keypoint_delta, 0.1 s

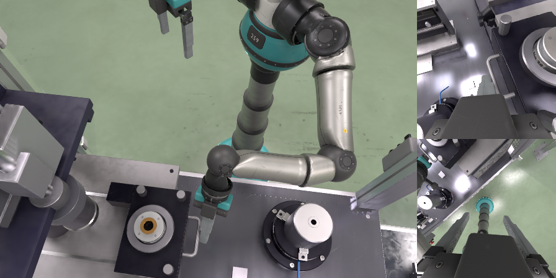R -70 514 507, 0 100 0, -61 0 79, 80. L -10 800 135, -18 81 -55, -94 2 34, 0. Camera 1150, 0 89 45, 100 0 0

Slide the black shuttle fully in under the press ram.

R499500500 L465501505492499501501499498
